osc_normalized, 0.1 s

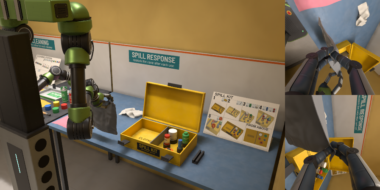R 400 -112 1113, 92 -1 -40, 40 0 92, 0, tips 0 -4 145, 12 3 148, -12 6 147. L 403 109 1114, 27 -45 -85, 86 -27 42, 0, tips 0 4 145, 12 -3 148, -12 -1 147. Base. Camera -700 -1067 1736, 78 50 -38, 54 -84 -1

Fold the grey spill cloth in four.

[0.000, 0.000, 0.000, 0.000, 0.000, 0.000, 1.00, 0.000, 0.000, 0.000, 0.000, 0.000, 0.000, 0.000, 0.000, 0.000, 0.000, 0.000, 0.000, 0.000, 0.000, 0.000, 1.00, 0.000, 0.000, 0.000, 0.000, 0.000, 0.000, 0.000, 0.000, 0.000, 0.000, 0.000, 0.000]
